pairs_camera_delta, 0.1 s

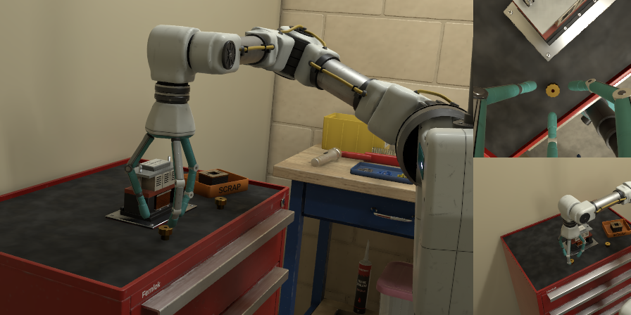R -126 101 1061, -8 97 22, 99 10 -10, 58, tips 0 -35 200, 30 18 199, -31 18 199. Base. Camera 392, 7 -97 -22

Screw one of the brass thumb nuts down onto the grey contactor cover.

position x=+0 y=+1 z=+1 rotation rx=+0.0 ry=+0.0 rz=-0.1 grip=-1 thumb thumb_x=+0 thumb_y=+2 thumb_z=+0 index index_x=+0 index_y=+0 index_z=+0 middle middle_x=+1 middle_y=-1 middle_z=+0 | base forward=+0 left=+0 turn_left=+0.0
